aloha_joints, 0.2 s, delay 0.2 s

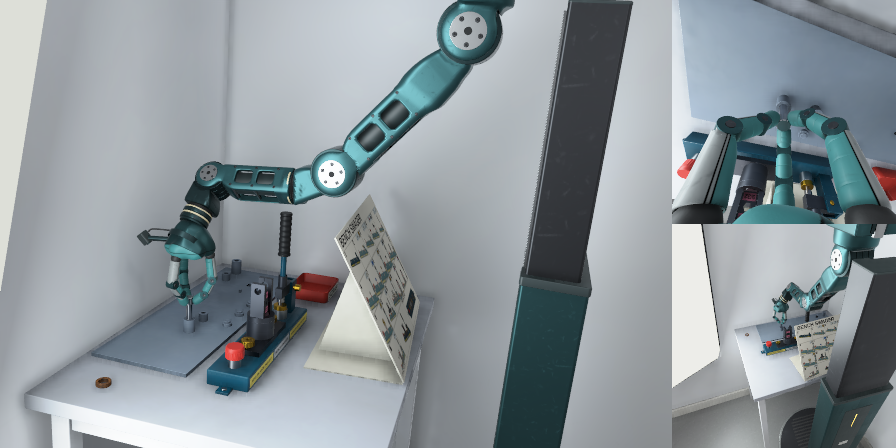R joints -4 33 53 40 -79 98, 566 100 83, 0 0 -100, -17 -99 0, 11, tips 0 -14 152, 12 7 152, -12 7 152. Torso joints 799. Base. Camera -79 1113 563, 31 -92 -25, -94 -34 8
[-0.064, 0.580, 0.923, 0.692, -1.371, 1.706, 0.08, 0.000, -0.014, 0.152, 0.012, 0.007, 0.152, -0.012, 0.007, 0.152, 0.799, 0.000, 0.000, 0.000]

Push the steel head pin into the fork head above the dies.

[-0.065, 0.564, 1.075, 0.679, -1.477, 1.793, 0.12, 0.000, 0.009, 0.137, -0.019, -0.011, 0.127, 0.018, -0.010, 0.128, 0.799, 0.000, 0.000, 0.000]
